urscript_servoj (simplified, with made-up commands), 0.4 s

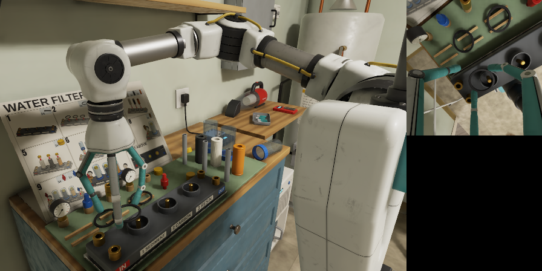R joints 110 1 -99 91 -73 82 52, 393 176 83, 0 0 -100, -81 -58 0, 66, tips 0 -39 200, 34 19 200, -34 20 199. Torso joints 322. Base. Camera -37 363 433, 66 -65 -38, -70 -71 2
servoj([1.9235, 0.0227, -1.7234, 1.5872, -1.2768, 1.4226, 0.9011])
rq_move(159)
set_thumb([0.000, -0.039, 0.200])
set_index([0.034, 0.019, 0.200])
set_middle([-0.034, 0.020, 0.199])
set_torso([0.322])
set_base([0.000, 0.000, 0.0000])

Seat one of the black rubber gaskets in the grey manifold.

servoj([1.9200, 0.0530, -1.7442, 1.6660, -1.2875, 1.3953, 1.0384])
rq_move(160)
set_index([0.034, 0.020, 0.199])
set_base([0.000, 0.000, 0.0001])
